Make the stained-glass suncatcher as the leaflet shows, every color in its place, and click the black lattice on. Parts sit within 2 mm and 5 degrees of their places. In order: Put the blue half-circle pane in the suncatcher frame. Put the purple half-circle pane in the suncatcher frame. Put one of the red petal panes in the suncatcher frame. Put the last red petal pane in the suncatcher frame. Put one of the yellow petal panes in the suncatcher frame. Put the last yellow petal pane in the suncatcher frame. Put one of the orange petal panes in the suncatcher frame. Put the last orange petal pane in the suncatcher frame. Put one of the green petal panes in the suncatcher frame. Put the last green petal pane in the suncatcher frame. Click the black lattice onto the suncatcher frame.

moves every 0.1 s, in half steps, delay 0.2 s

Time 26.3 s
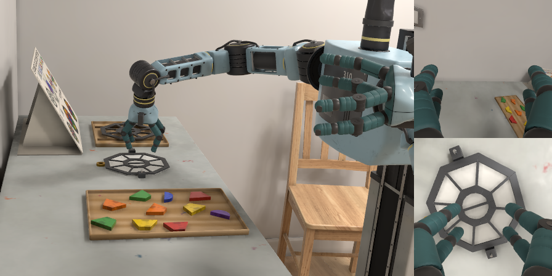C516 R461628656500597526599503488056t519464631i519536631m481536631r481464631e526564680 L545540452402507520517466593112t519566631i519434631m481434631r481566631e612605469

R538488425494548499500
R539490423495548497500
R539490421495548497500
R539492421496548496500
R539494421496548496500
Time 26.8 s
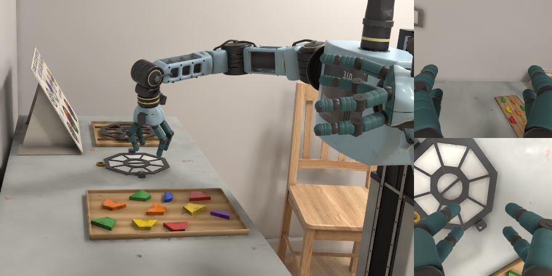C516 R468625641508597521590502456056t519464631i519536631m481536631r481464631e523564677 L545540452402507520517466593112t519566631i519434631m481434631r481566631e612605469

R538494420497548496500
R538496420498548495500
R538496420498548495500
R538498420499548493500
R535498421501548494500
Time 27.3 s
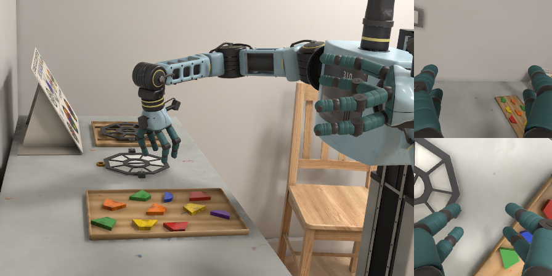C516 R476624624517597516570499429056t519464631i519536631m481536631r481464631e519566671 L545540451402507520517466593112t519566631i519434631m481434631r481566631e612605469

R534500423501548494500
R533504425503548495500
R532506427504548493500
R531508430504548491500
R528512436504548491500
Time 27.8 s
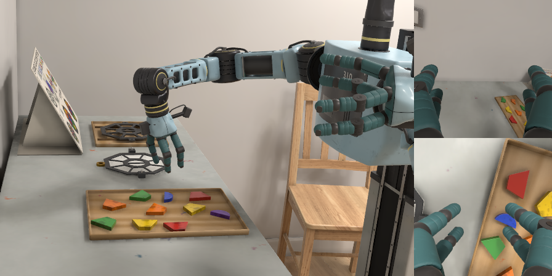C516 R482625609525596510543498410056t519464631i519536631m481536631r481464631e515569664 L545540451402507520517466593112t519566631i519434631m481434631r481566631e612605469

R522516448504546491500e487510469
R516520459504542493500
R510516476503528495500
hold
hold
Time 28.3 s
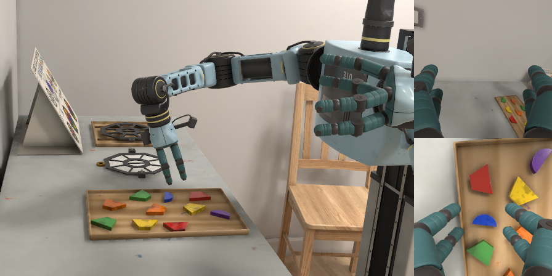C516 R487628598533594505514500401056t519464631i519536631m481536631r481464631e512571658 L545540451402507520517466593112t519566631i519434631m481434631r481566631e612605469

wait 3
Rr500499500
Rt500495501i500505502m500505501r500495501
Rt500486502i500514503m500514502r500486502
Rt500480501i500523501m500524501r500476501
Rt500476499i500524499m500525499r500475499
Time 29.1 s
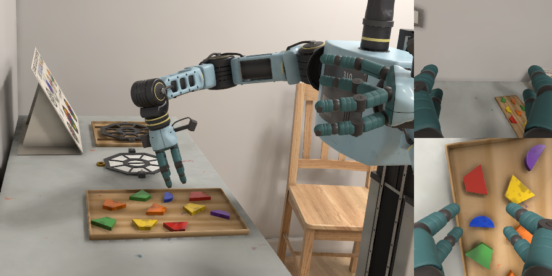C516 R487628597533594504512500401066t519458632i519541632m481541632r481459632e512571658 L545540451402507520517466593112t519566631i519434631m481434631r481566631e612605469

Rt500483498i500518498m500518498r500482498
hold
Rr500496499
hold
R502500501500502500500t500505500i500494500m500495500r500506500
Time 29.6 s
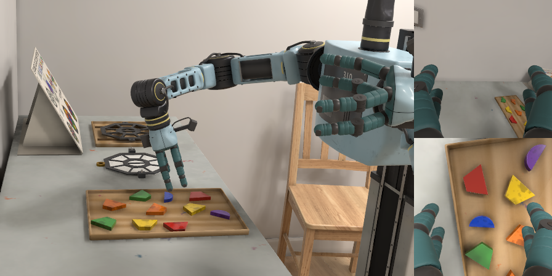C516 R487628597533594504512500401112t519435631i519566631m481565632r481435631e512571658 L545540451402507520517466593112t519566631i519434631m481434631r481566631e612605469

R502502501499502502500t500512500i500488500m500489500r500512500
R501504503500504504500t500512500m500489500r500512500
R501506503t500511499i500490499m500490499r500511499
R501508503499504506500t500512499i500490499m500490499r500511499
R501510503t500512493i500489498m500490499r500511496
R501510503499504506500t500514486i500488491m500489492r500512488
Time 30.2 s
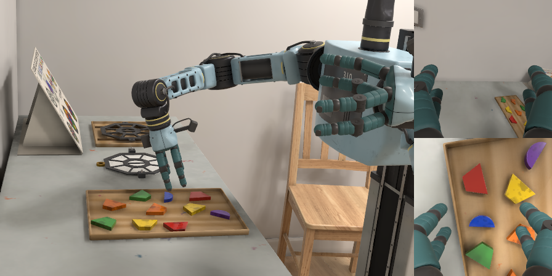C516 R487629597532595504510500401087t519449631i519553631m481553631r481449631e513572658 L545540451402507520517466593112t519566631i519434631m481434631r481566631e612605469

R501508503t500516483i500485486m500487487r500518483
R501508503500504504500t500510489i500484484m500484483r500515485
R499508502t500506494i500491489m500487486r500505493
R499508502498502504500i500495494m500495494r500504495
R499508502498502504500i500501500m500501500r500500499
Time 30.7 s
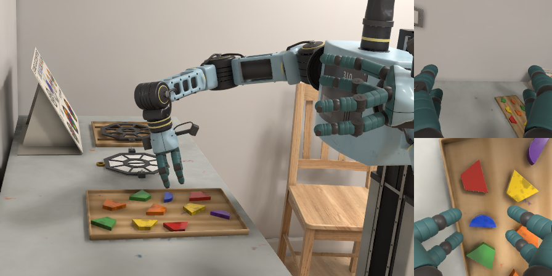C516 R487631598529596503508501400045t519470614i519532617m481533618r481470615e513572660 L545540451402507520517466593112t519566631i519434631m481434631r481566631e612605469

R501508503498502504500t500503499i500498500m500499501r500504498
R501508503500502504500t500501500i500500499m500500499r500500499
R501506503500502504500t500502499i500496498m500496498r500503499
R501506503m500496498
R501506503499502502500t500499500i500501500m500501500r500499500
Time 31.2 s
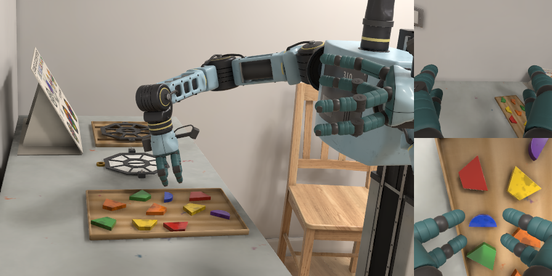C516 R486633598527596502507500400040t519473612i519529614m481530614r481472613e514573660 L545540451402507520517466593112t519566631i519434631m481434631r481566631e612605469

R501506503499502502500i500500499m500500499r500499500
R502504501498504504500
R502502501
hold
R502500501500500500500
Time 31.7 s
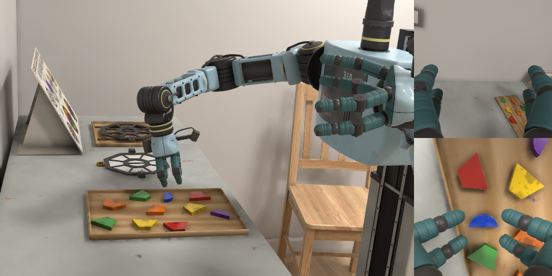C516 R486634598525597501505500400039t519472612i519528613m481528613r481472612e514573661 L545540451402507520517466593112t519566631i519434631m481434631r481566631e612605469

hold
hold
hold
R507508504
R512518504500498500500
R512530504
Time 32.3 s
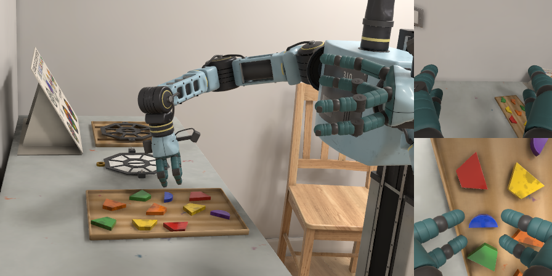C516 R486634598524597501505500400039t519472612i519528612m481528612r481472612e514573661 L545540451402507520517466593112t519566631i519434631m481434631r481566631e612605469

R508536502
R504534502
R504530502
R502524501
R502520501
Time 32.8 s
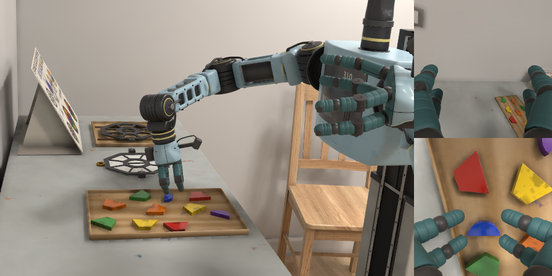C516 R487640598525597501505500400039t519472612i519528612m481528612r481472612e515575661 L545540451402507520517466593112t519566631i519434631m481434631r481566631e612605469

R501516503
R501514503t500502497i500498497m500498497r500502497
R501510503m500500499
R501508503t500503498i500497498m500501501r500499501
R501508503t500501500i500499500m500499500r500501500
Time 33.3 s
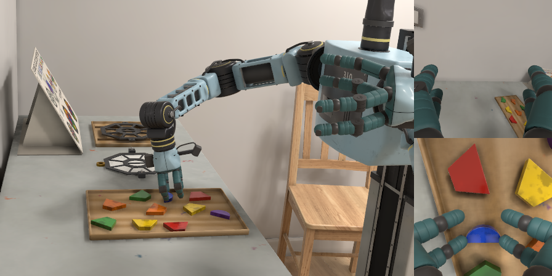C516 R488644598525597501506500400037t519474611i519527611m481527611r481473611e515577660 L545540451402507520517466593112t519566631i519434631m481434631r481566631e612605469

Rt500503498i500495498m500494497r500506497
R501508503t500503499r500506497
R501508503t500502499
Rt500502499i500497498m500493497r500507497
R501506503t500503499i500497498m500492496r500508496
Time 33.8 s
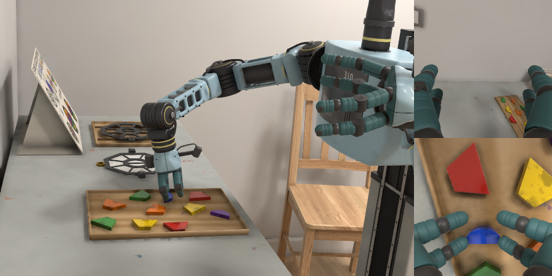C516 R488644598524597501505500400027t519478608i519521608m481526610r481474610e515577660 L545540451402507520517466592112t519566631i519434631m481434631r481566631e612605469

Ri500497498m500491495r500509495
R501504503t500498502i500503502m500497499r500503499
R501502503t500497501m500496498r500504498
R501498503t500497501
R501496503m500495498r500505498
R501492503500500500500
R501488503m500494497r500506497
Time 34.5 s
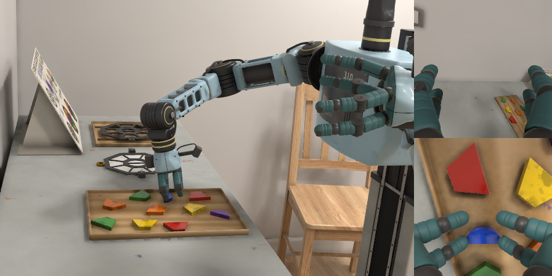C516 R488644598524597501506500400029t519477609i519522609m481526610r481474610e515577660 L545540451402507520517466592112t519566631i519434631m481434631r481566631e612605469

R501486503
R502482501m500499499r500501499
R502478501m500501501r500499501
R502474501m500502501r500498501
R502474501
